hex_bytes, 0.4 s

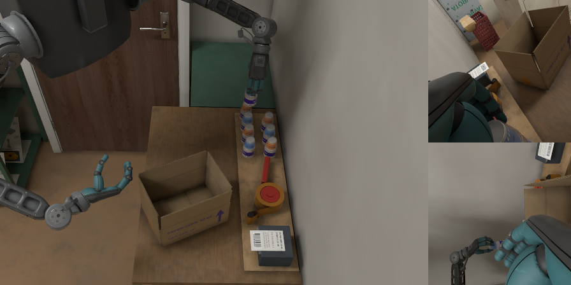R -244 1014 785, 23 -45 86, 89 46 0, 53, tips 15 13 124, 21 81 126, 4 81 125, -12 81 122. L 186 1073 1206, -6 100 6, 6 -6 100, 34, tips 15 -22 124, 22 -69 125, 4 -72 125, -12 -65 121. Base. Camera 1398, 3 76 65, 100 -5 0

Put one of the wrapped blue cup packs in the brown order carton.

800800800800800800731800800800800800800800800800800800800AE23228207637A4C09CB0800800800800800800800800800800800800800800800
